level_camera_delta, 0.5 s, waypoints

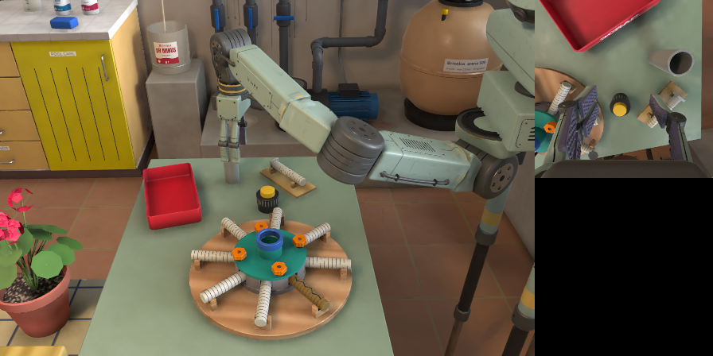R -88 616 1039, -1 100 0, 27 0 96, 74. Base. Camera 775, -1 56 83, 100 2 0

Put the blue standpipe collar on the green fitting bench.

R553515314500477499500 B500500500
